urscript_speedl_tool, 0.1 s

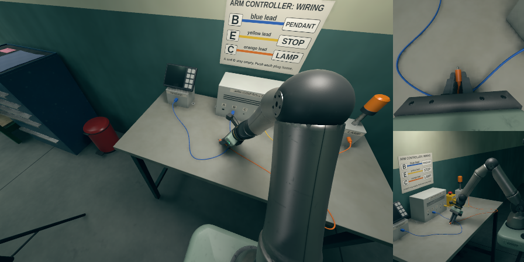R 137 614 491, -40 85 35, 66 0 75, 14. Base. Camera 630, 0 74 68, 100 0 0

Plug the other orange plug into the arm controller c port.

speedl(in_tool([0.000, 0.000, 0.000, 0.00, 0.00, 0.00]), a=5)
rq_move(255)
set_base([0.000, 0.000, 0.00])
